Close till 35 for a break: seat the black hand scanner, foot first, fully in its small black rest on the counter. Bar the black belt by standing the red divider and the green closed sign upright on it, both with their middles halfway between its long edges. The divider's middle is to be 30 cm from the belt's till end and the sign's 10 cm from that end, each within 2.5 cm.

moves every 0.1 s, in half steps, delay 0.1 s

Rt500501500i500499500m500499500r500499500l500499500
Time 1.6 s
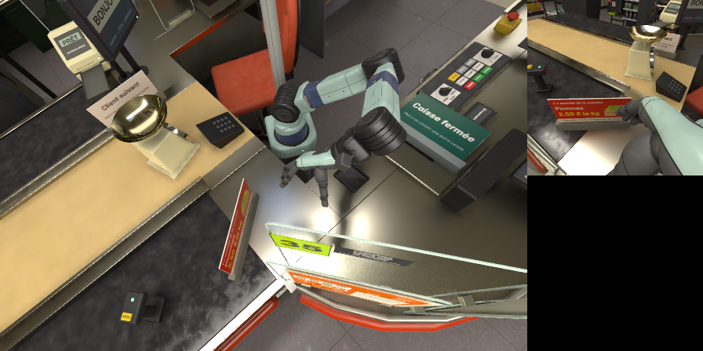C562 R496660317474584452416505554096t515488623i521606624m504606625r487607622l472604602e560660411

R484502500498498501500t500505501i500495501m500495500r500495500l500497502
R460506497497494499500t500504501i500494501
R429508503493486499500t500507501i500494501m500495500r500495500
R407510513490476499500m500495500r500495500l500498501
R392510523487468501500t500507501m500499500l500497502
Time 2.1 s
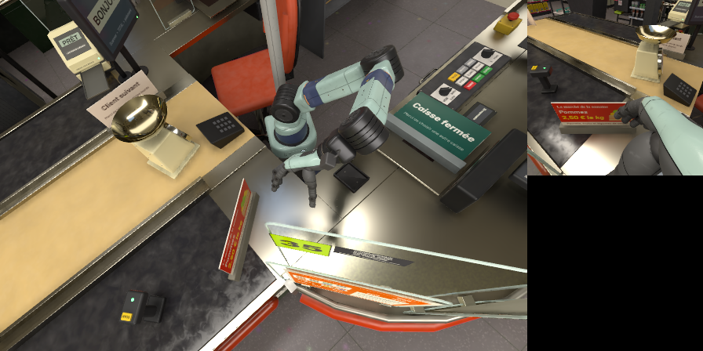C562 R485661318478582447412507546089t515495624i521598626m504600625r488600622l472601604e559656414

R383510528485464502500t500514502i500493501m500497500r500498500
R377510529483462502500t500505501i500498500
R374512528480460502500t500496499i500501499
R373514522481460503500
R371516514481462503500t500494499i500502500
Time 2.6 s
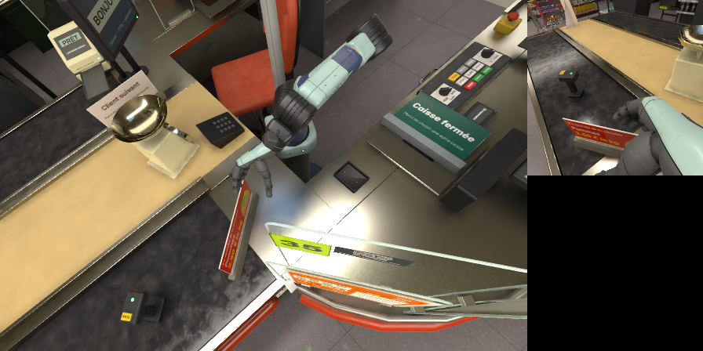C562 R457664323497573432402510515084t515499625i521597625m504597625r488598622l472597606e545640430

R369520503484466504500
R370522496484470504500
R371524486487474505500
R374524478487476505500
R377526467489480506500
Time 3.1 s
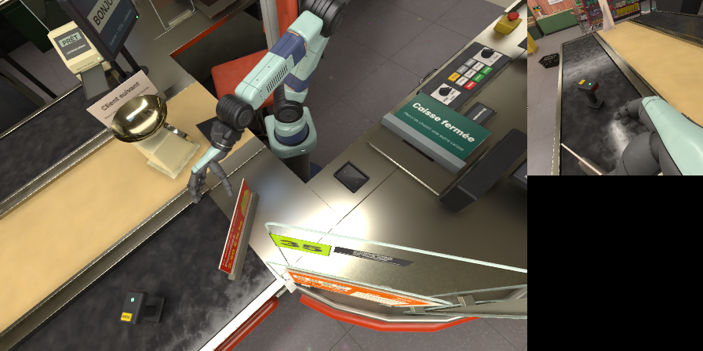C562 R427668321513565425401508489086t515496625i521597626m504597625r488598622l472597606e510621436

R379526459489484506500
R382524451491488505500
R386524446493492504500
R392524436496498505500
R399524428496502505500
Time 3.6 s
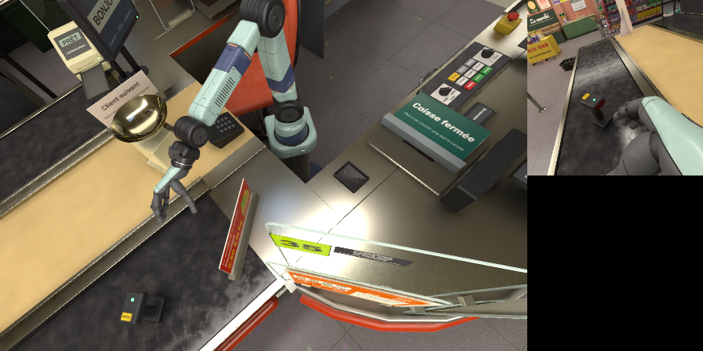C562 R400674309518562423402503480086t515496625i521597626m504597625r488598622l472597606e469620433

R405526420498508505500
R410526415502512504500
R418524408504516503500
R420524405504522503500
R430524402504524503500e480546376
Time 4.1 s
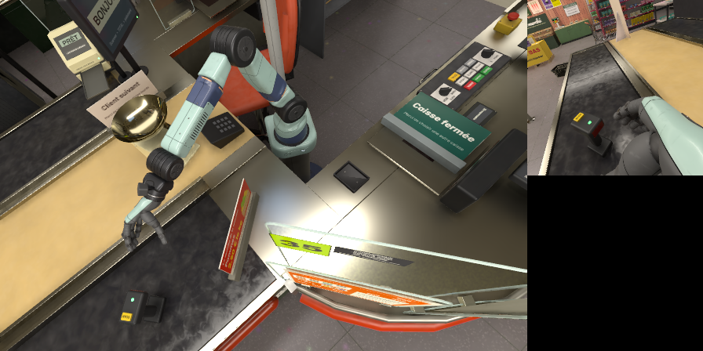C562 R379680289510563423401501489086t515496625i521597626m504597625r488598622l472597606e453628411

R440524400505526502500e487554377
R450524409505524502500
R461526417505522502500
R470526432504518503500
R481530444503512501500
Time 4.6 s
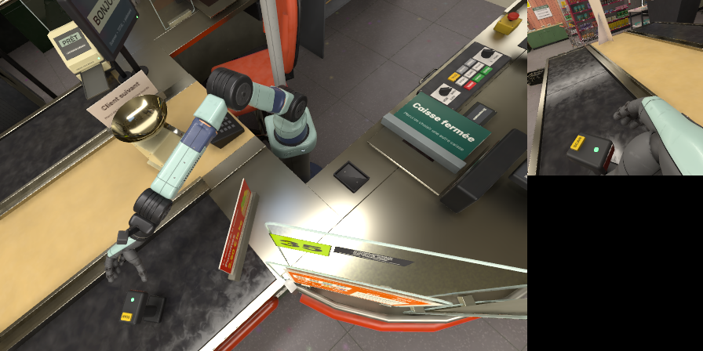C562 R367687268496567426400500506086t515496625i521597626m504597625r488598622l472597606e450641386

R490522465501508502500
R495514482
hold
hold
hold
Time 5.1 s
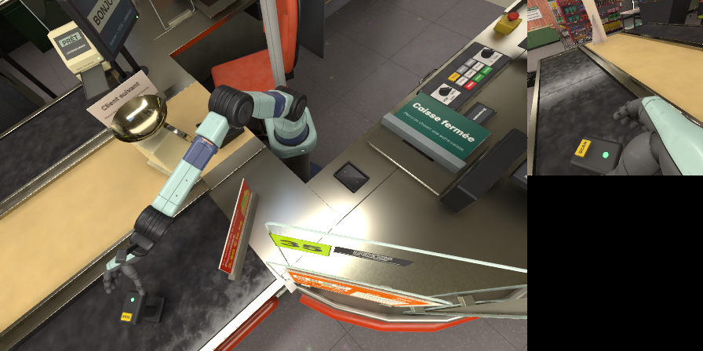C562 R366690264493567426400500510086t515496625i521597626m504597625r488598622l472597606e449645380

R497522486t500504500i500496500m500495500r500495500l500495502
R494546469500502500500
R493562458t500504500m500495500r500495500
R496558459t500504500i500497500m500497500r500497500
R495550466500502500500t500502500i500499500m500499500
R496540472t500512500i500495500m500497500
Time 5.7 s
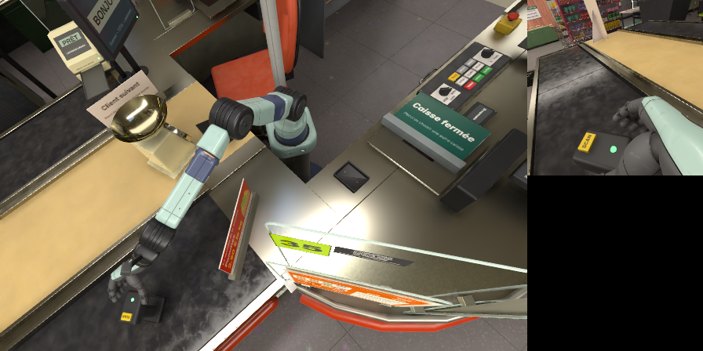C562 R364701256492567426401500510075t515502625i521592626m504591625r488592622l473590609e448654372

R498524483t500503500i500499500m500499500r500499500
Rt500513500i500494500m500495500
Rt500495500i500501500m500501500
Rm500501500
Rt500491499
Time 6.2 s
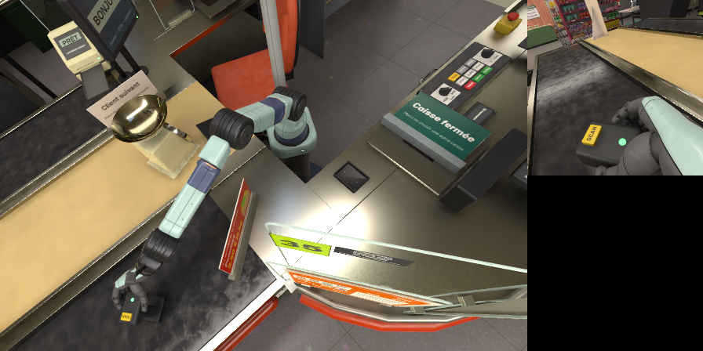C562 R364705253492567426401500511065t515509625i521588626m504589625r488591622l473590609e447657369

Rt500508500i500491500m500489500r500491500l500491500
Rt500510500m500488500r500488500l500490500
Rt500511500i500490500r500489500l500494500
Rt500497500i500501500m500501500r500495500l500498500
Rt500508499i500498499m500498499r500499500
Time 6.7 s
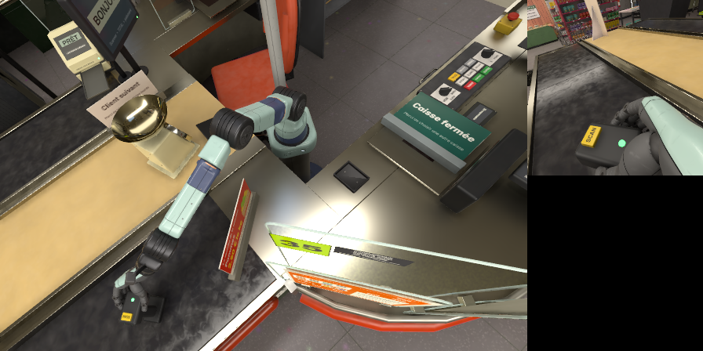C562 R364705253491567426401500511057t515510625i521582626m504581626r488581622l472582609e447657369

Rt501520498i500493499m500495499r500499500l500499500
Rt502530494i500486498m500491498r500496499
Rt501528495l500499500
Rt501529494i500483498m500488498r500495499l500498500e492498507
Re483498511
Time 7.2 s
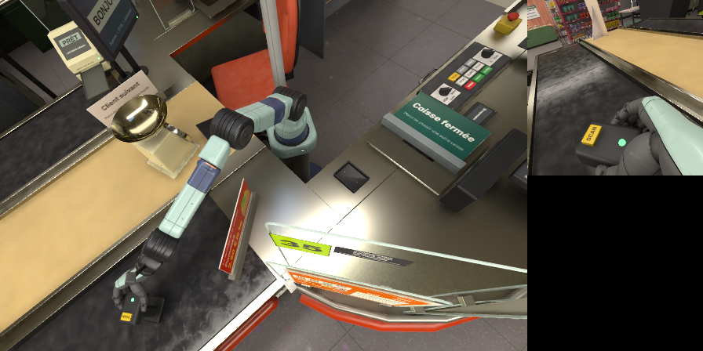C562 R364705253491567426401500511054t516512624i521582625m504582625r487581621l472581609e447657370

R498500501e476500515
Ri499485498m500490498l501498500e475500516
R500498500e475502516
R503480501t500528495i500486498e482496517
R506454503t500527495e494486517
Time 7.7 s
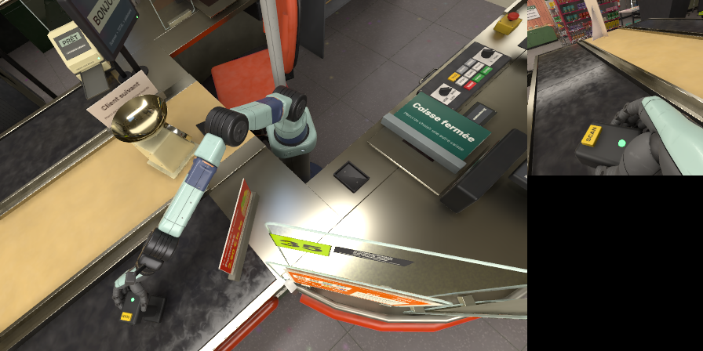C562 R364705253491567427401500511054t516512624i520581625m503581625r487581621l473580609e442657373

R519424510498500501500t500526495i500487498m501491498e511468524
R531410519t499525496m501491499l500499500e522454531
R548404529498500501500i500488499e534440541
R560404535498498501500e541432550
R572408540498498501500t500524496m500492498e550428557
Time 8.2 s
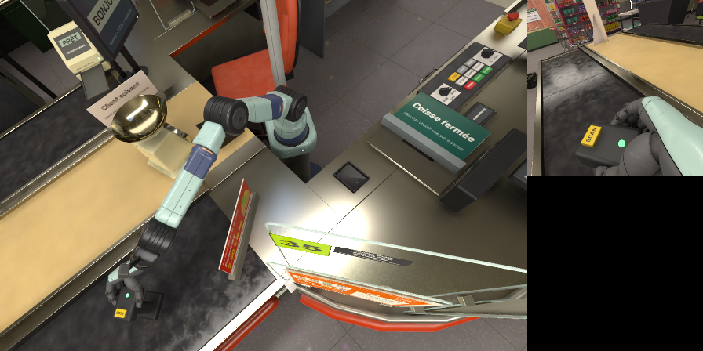C562 R371687257491566426401499511055t515511625i521581625m504581625r487580621l473580609e447646381

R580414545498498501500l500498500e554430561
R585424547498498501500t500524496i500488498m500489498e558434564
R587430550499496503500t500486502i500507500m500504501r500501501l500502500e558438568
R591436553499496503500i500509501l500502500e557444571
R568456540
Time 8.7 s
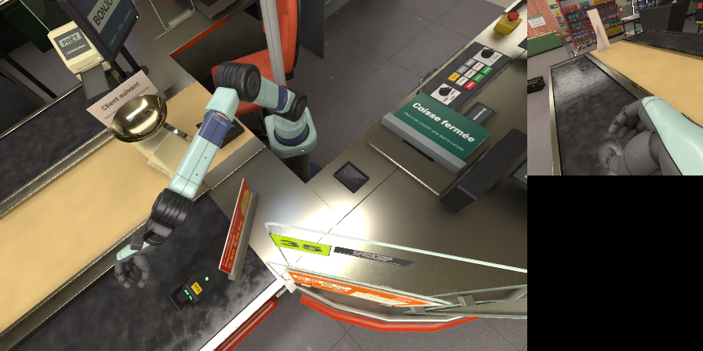C562 R390667269491565424400497509031t515527623i521572624m504574624r487578621l473579609e461630397

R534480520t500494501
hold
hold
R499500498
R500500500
